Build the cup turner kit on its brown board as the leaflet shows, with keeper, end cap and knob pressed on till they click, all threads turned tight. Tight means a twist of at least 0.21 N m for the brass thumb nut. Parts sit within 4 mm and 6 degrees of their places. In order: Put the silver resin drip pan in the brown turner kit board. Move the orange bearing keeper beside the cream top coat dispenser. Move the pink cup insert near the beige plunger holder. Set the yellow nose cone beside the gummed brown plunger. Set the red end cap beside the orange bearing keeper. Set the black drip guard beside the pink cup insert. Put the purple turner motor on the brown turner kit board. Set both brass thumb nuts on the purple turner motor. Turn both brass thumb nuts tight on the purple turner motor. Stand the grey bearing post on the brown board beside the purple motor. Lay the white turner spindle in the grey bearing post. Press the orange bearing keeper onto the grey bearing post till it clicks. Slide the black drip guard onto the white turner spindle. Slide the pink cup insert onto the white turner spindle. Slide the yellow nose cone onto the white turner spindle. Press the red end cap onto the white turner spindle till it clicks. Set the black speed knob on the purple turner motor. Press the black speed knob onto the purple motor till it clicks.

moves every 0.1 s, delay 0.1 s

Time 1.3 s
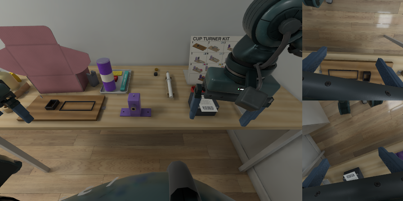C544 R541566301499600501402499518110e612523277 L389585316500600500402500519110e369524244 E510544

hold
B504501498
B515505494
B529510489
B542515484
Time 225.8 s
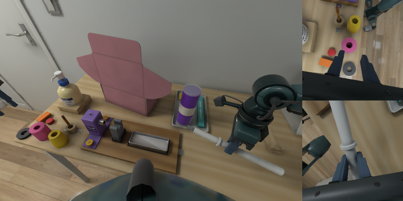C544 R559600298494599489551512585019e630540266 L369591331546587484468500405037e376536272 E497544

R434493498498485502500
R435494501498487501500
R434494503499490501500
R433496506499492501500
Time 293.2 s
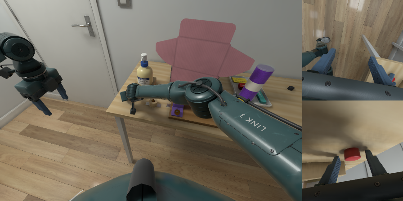C544 R469628390476571566406500466056e535557310 L413589334500600500524500597074e376527269 E497544

R500500500500500500460
R500500500500500500460
R500500500500500500460
R500500500500500500460
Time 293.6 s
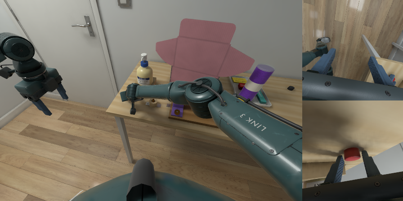C544 R469628390476571566406500466036e535557310 L413589334500600500524500597074e376527269 E497544

hold
hold
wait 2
R501485498499501500500
R504471493497504500500
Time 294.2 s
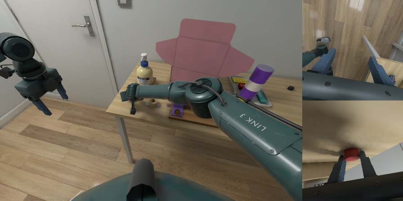C544 R469628390476571566406500466031e535557310 L413589334500600500524500597074e376527269 E497544

R513470475491513499500
R522477457484522498500
R532480450480527498500
R541482451479528500500
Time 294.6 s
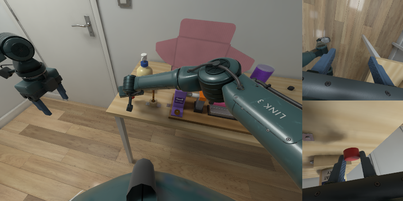C544 R474616380488579560401498484031e542544314 L413589334500600500524500597074e376527269 E497544

R551483457480526502500
R557484464481524504500
R561485470482523505500
R561486474484522506500
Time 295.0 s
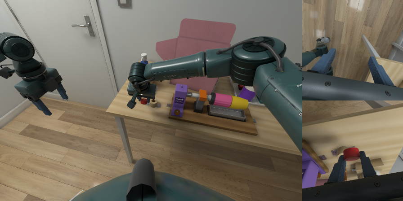C544 R495609362504593536403495522031e560534315 L413589334500600500524500597074e376527269 E497544

R562486476485521507500
R562486477486521507500e559491481
R563487478486521508500
R562487479486521508500
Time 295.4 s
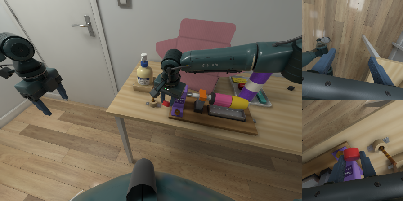C544 R521602351502599514415494552031e585530310 L413589334500600500524500597074e376527269 E497544

R561488481487521510500
R561489483488522512500
R561491485490524515500
R561492486491525517500
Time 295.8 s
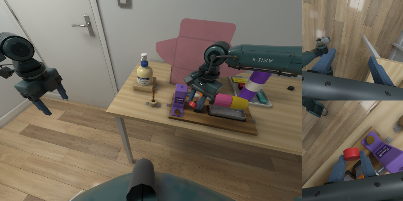C544 R551596342485599496440494580031e615533289 L413589334500600500524500597074e376527269 E497544

R561492489493525518500
R560493491494525519500
R561494493494526520500
R561494495495526520500
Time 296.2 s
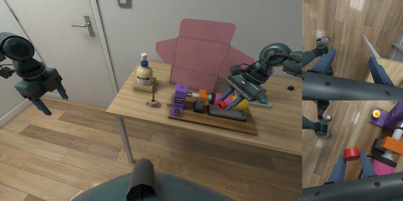C544 R574593338460591496471491595031e627537272 L413589334500600500524500597074e376527269 E497544

R561496498495526519500
R562501502496524517500
R560511510496519514500
R555519518497515511500e494503521 Le500501500
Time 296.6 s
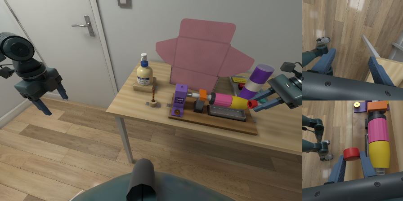C544 R601592337436576510511496599031e633541257 L413589334500600500524500597074e376527269 E497544

R540527525499508505500
R526530528
R506528523
R490520516
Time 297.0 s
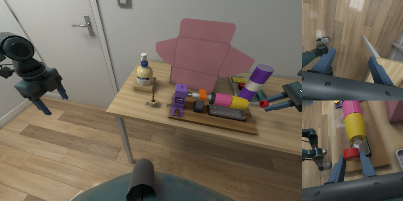C544 R620602346430569518525500597031e628544270 L413589334500600500524500597074e376527269 E497544

R487510509
R493503503500500500500
hold
hold
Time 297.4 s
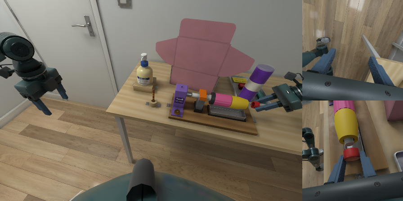C544 R617607351431570518525500597031e625546275 L413589334500600500524500597074e376527269 E497544

hold
hold
R495501501500500501500
R490501502500500502500
R490501502
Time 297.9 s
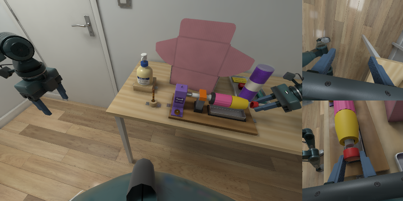C544 R615607351430569518525500597031e625546275 L413589334500600500524500597074e376527269 E497544

R493500502
R494500502
R493500502
hold
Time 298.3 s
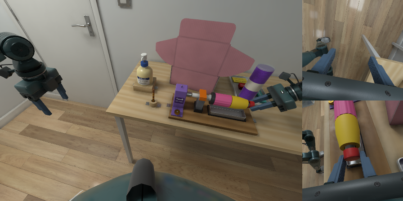C544 R612608352429568518525500597031e625546275 L413589334500600500524500597074e376527269 E497544

hold
hold
R497500501
R493501502
R491501502
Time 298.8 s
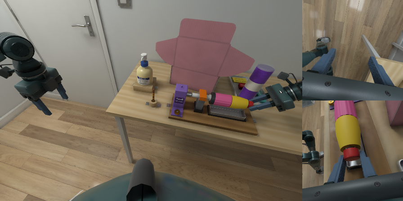C544 R610608352429568518525500597031e625546275 L413589334500600500524500597074e376527269 E497544

R491501502
R488501503
R486501504
hold
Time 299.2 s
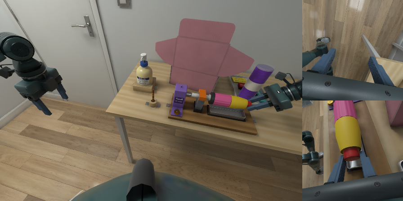C544 R609608353430569519526500597031e625546275 L413589334500600500524500597074e375527270 E497544

R487501504
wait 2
R491500503
R495500501
R499500500
